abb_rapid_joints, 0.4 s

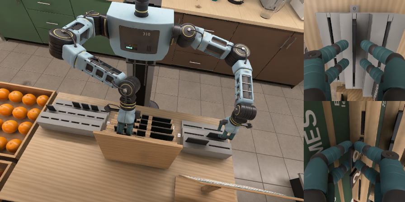R joints 107 12 -106 86 79 -72 -99, 569 1 1076, 48 -3 -88, -88 5 -48, 1, tips 19 -11 131, 19 7 129, -19 7 130, -19 -10 132. L joints 61 80 -72 86 -94 79 2, 442 504 943, 0 0 -100, 100 -7 0, 18, tips 19 17 131, 19 -17 131, -19 -17 131, -19 18 131. Torso joints 762. Base. Camera 858 76 1754, -58 3 -82, -8 99 9
T_ROB_R: MoveAbsJ [106.6,12.2,-106.3,86.3,78.6,-72.3,-99.1], vmax, fine, tool0;
T_ROB_R: g_MoveTo 1.2;
T_ROB_R: Set_thumb [18.7,-10.5,131.3];
T_ROB_R: Set_index [18.6,6.8,129.4];
T_ROB_R: Set_middle [-18.6,6.7,129.8];
T_ROB_R: Set_ring [-18.6,-10.2,132.1];
T_ROB_L: MoveAbsJ [61.4,79.8,-71.9,85.6,-94.4,79.3,1.5], vmax, fine, tool0;
T_ROB_L: g_MoveTo 18.4;
T_ROB_L: Set_thumb [18.6,17.4,130.7];
T_ROB_L: Set_index [18.6,-17.2,130.7];
T_ROB_L: Set_middle [-18.6,-17.2,130.8];
T_ROB_L: Set_ring [-18.6,17.8,130.8];
Set_torso [761.8];
Set_base [0.0,0.0,0.0];

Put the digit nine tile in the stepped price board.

T_ROB_R: MoveAbsJ [107.6,12.8,-106.4,88.3,77.0,-72.4,-97.3], vmax, fine, tool0;
T_ROB_R: g_MoveTo 10.6;
T_ROB_R: Set_thumb [18.7,-15.9,131.5];
T_ROB_R: Set_index [18.6,12.5,129.3];
T_ROB_R: Set_middle [-18.6,12.4,129.9];
T_ROB_R: Set_ring [-18.6,-15.7,131.6];
T_ROB_L: MoveAbsJ [61.2,79.9,-72.0,85.7,-94.4,78.9,1.5], vmax, fine, tool0;
T_ROB_L: g_MoveTo 18.6;
T_ROB_L: Set_thumb [18.6,18.0,130.7];
T_ROB_L: Set_index [18.6,-17.1,130.7];
T_ROB_L: Set_middle [-18.6,-17.1,130.9];
T_ROB_L: Set_ring [-18.6,18.8,130.8];
